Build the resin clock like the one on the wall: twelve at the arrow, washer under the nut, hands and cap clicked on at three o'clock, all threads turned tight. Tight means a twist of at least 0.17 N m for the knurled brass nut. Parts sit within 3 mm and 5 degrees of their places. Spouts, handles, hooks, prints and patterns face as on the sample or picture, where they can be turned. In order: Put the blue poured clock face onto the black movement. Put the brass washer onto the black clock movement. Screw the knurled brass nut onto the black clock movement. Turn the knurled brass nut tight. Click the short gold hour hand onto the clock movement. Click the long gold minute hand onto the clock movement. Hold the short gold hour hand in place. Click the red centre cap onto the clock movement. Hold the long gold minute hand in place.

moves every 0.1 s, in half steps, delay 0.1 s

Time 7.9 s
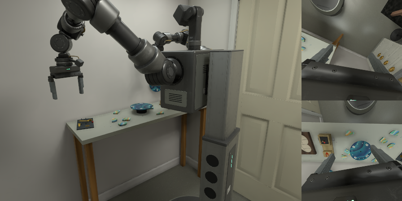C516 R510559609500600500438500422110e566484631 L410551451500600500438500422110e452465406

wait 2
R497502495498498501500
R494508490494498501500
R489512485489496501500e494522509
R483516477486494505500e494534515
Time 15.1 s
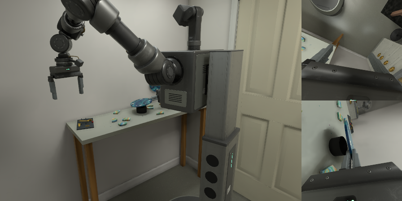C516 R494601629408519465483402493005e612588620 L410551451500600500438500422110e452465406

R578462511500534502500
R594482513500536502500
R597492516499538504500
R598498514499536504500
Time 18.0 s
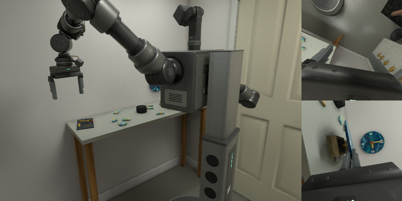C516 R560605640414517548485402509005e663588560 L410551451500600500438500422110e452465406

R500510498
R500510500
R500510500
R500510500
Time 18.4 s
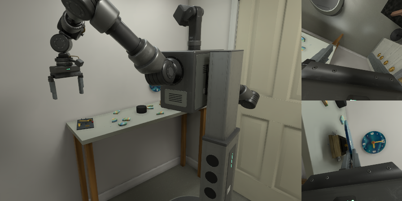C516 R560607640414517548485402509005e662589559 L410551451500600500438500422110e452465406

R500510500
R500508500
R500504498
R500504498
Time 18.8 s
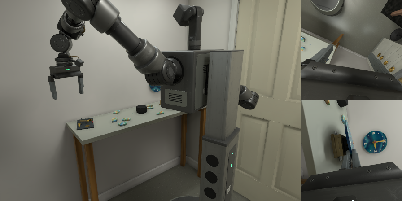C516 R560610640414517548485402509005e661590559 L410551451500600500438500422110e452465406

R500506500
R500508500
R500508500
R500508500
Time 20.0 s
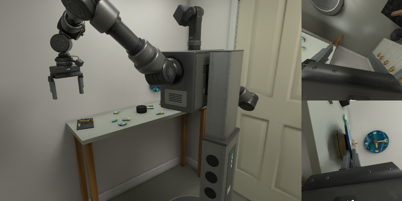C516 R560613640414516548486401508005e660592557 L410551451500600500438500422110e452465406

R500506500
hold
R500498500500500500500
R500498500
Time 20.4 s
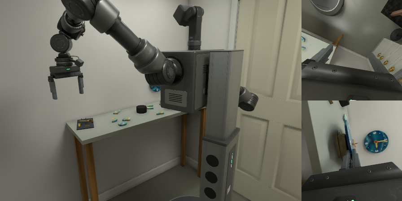C516 R560613639414515548487401508005e659592557 L410551451500600500438500422110e452465406

hold
R500500500500500498500
hold
hold
R500500500499500498540
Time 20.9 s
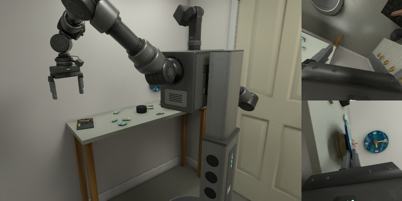C516 R560613639414516548486401508005e659592557 L410551451500600500438500422110e452465406

R500500500499500498540
R500502500499500498540
R500502500500500498538
hold
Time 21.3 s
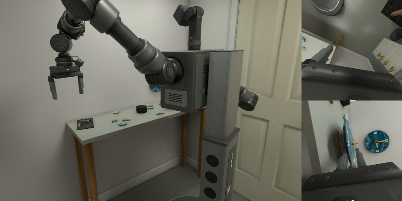C516 R560613640414517548485401508031e660591558 L410551451500600500438500422110e452465406

hold
hold
hold
R515500491
R533498483
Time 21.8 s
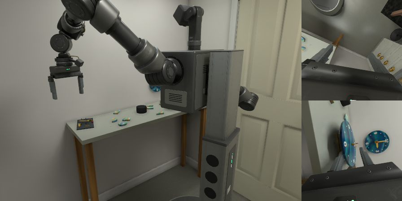C516 R560613639414517548485401508048e660591558 L410551451500600500438500422110e452465406

R555492470
R567480463
R553448468
R531416481e531454475
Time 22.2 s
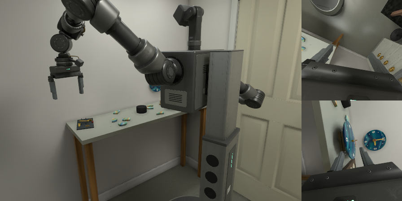C516 R572611633414518548485402508048e665585550 L410551451500600500438500422110e452465406

R512402493e511482482
R505408497e492510484
R500426500e487518493
R500446500e495506503
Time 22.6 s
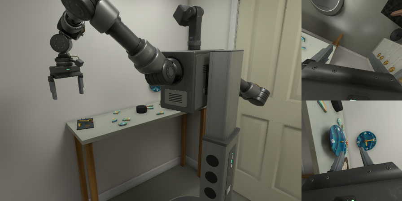C516 R574591632414518548484402508048e668581545 L410551451500600500438500422110e452465406

R500472500e501498506
Re501498504
hold
hold
hold
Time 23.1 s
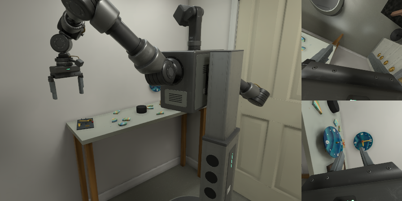C516 R574587632414517548485402508048e668581546 L410551451500600500438500422110e452465406

R500490500e500490500 L500490500e500490500
R500474500e500474500 L500474500e500474500
R502456500e501458502 L500456500e502458500
R502448500e503452505 L500448500e504452501
R500448500e503452505 L500446500e504452501
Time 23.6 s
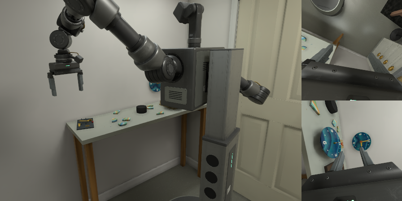C516 R574582632414517548485401508048e669576546 L410546451500600500438500422110e452461406

R500454500e500456502 L500454500e500456500
R500458500e498458500 L500460500e498458500
R500468500e495462497 L500470500e494462499
R500484500e495478497 L500484500e494476499
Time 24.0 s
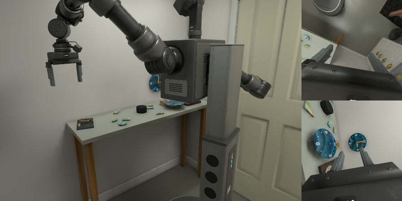C516 R574572632414517548485402508048e669567546 L410536451500600500438500422110e452451406

hold
hold
hold
hold
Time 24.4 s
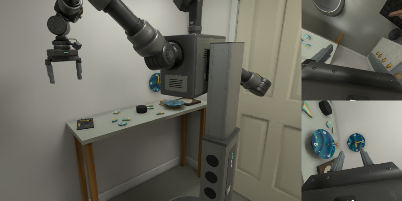C516 R574571632414517548485401508048e668564546 L410535451500600500438500422110e451448406

hold
B500500498
B501500490
B502500479
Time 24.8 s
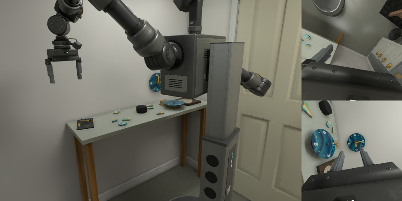C516 R575570632414517548485401508048e668564546 L410534451500600500437500422110e451448406

B503500468
L501500504 B504500458
R502500500 B505500449
L499498504 B506500441
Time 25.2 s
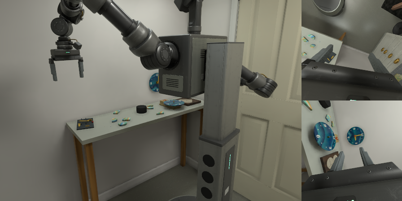C516 R589570631420517557486401510048e672564537 L406534469500600500430500429110e444448417

R502500499 B507500435
L500500502 B507500429
B507499423
R502500500 L502500500 B508499421
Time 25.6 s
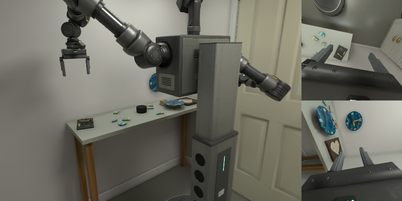C516 R618570623435517574488401513048e678564511 L403534508500600500415500447110e427448451

B508499420
B508499419
B508499421
B508499425
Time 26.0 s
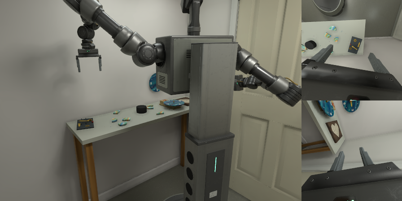C516 R644570611452517586491401515048e679564491 L409534543500600500406500466110e421448478

B507500430
B506500434
R500500500 B506500442
B505500450
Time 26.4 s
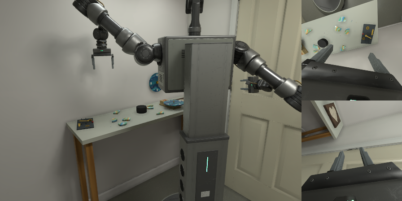C516 R665570594470517594494401516048e674564469 L421534576500600500401500486110e420448511

B504500460
L499500498 B503500469
R498498500 B502500479
R498498501 B501500491
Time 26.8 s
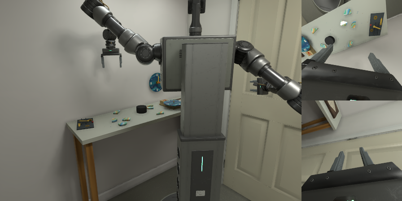C516 R675570583481517597496402517048e670564456 L431534592500600500400500497110e423448530

L497500497
hold
hold
hold
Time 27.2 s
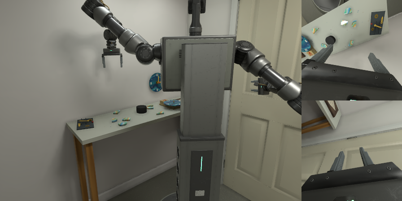C516 R675570582482517597496401517048e669564455 L431534593500600500400500498110e423448532

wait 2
L498500500
L491500496
L481498493502500500500
L470498488505500503500
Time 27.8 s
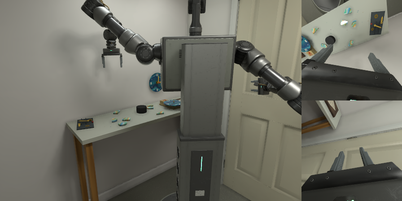C516 R675570582482517597496401517048e669564455 L430534592500600500400500498110e422449531

L459498484507500504500e490504467
L448500477507500504500e489504460
L439500473507500504500e487508453
L432504465507502504500e484514449
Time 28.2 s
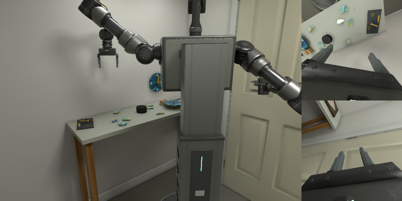C516 R675570582482517597496401517048e669564455 L423534589498600504400498498110e421449525

L428510460507502504500e481520442
L423516452507502506500e478526437
L421524445507504506500e477532435
L424532440507506506500e475538432
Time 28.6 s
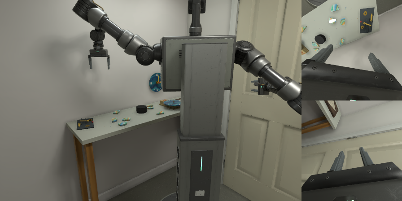C516 R675570582482517597496401517048e669564455 L408536581496599509400496499110e417454514

L427544435505508503500e475546432
L432554434503508503500e476554437
L438564433501510502500e475562442
L448574436500514502500e476566447
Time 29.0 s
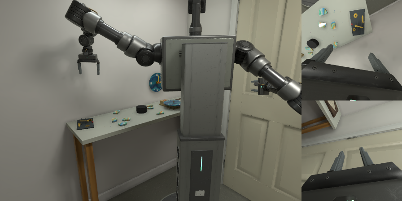C516 R675570582482517597496401517048e669564455 L394544569494599514400494504110e412463500

L459582439498518501500e476572455
L470588445496520501500e479574462
L481592452496522501500e480574470
L490596458494526499500e481574477
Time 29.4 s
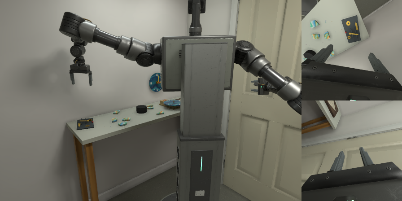C516 R675570582482517597496401517048e669564455 L385562555496599514402493517110e406481489

L498594467494528499500e482572487
L504592474494530499500e483576492
L509588480494530501500e486570497
L512582486492532500500e487564509
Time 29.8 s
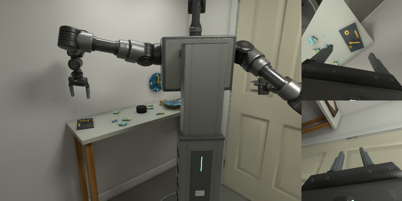C516 R675570582482517597496401517048e669564455 L384579549499599511406495534110e404492487

L515576491492534500500e488558514
L516566496494532501500e491552512
L515558499494530501500e491544512
L513550499493528502500e492538515
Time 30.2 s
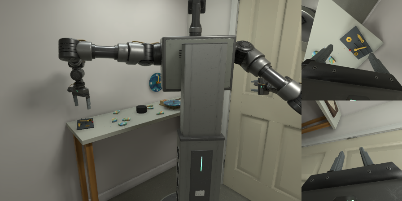C516 R675570582482517597496402517048e669564455 L387595547501600506417497555110e401504489

L512542501493528502500e493532519
L512534503496524501500e494528515
L509528504496520501500e496522517
L505522503498516501500e497516512
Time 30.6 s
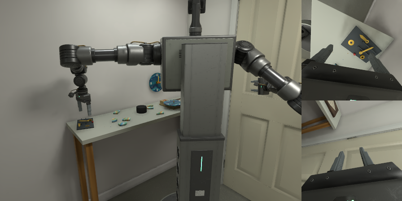C516 R675570582482517597496401517048e669564455 L389605548501600502430499571110e400512493

L503516503498512501500e500510508
L504510501498508501500e498508508
L502504500
L500500500500502500500
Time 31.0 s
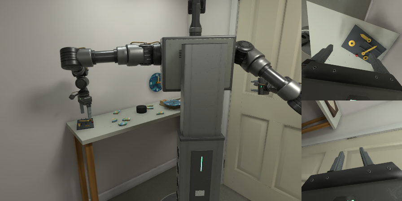C516 R675570582482517597496401517048e669564455 L390608548500600500436500577110e400514494

L500500500
hold
L500500500
L500500500500500500460
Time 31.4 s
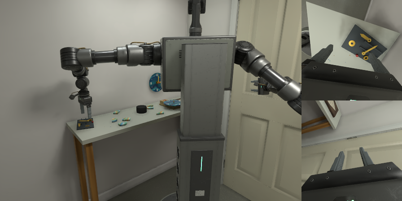C516 R675570582482517597496401517048e669564455 L390608548500600500436500577110e400514494

L500500500500500500460
L500500500500500500460
L500498500500500500460
L500498500500500500460
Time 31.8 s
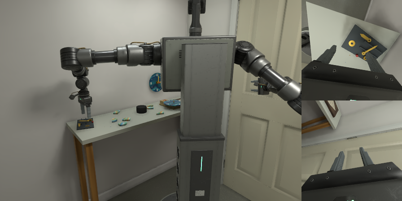C516 R675570582482517597496401517048e669564455 L390608548500600500436500577084e400513494

L500500500500500500460
L500500500500500500473
hold
hold
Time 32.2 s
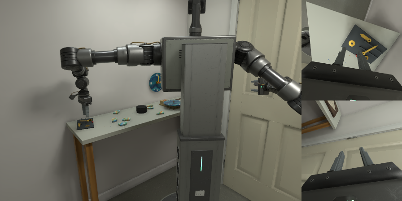C516 R675570582482517597496401517048e669564455 L390608548500600500436500577036e400513494

hold
L500502500
L500508500
L500518500
L500528500500502500500
L500538500
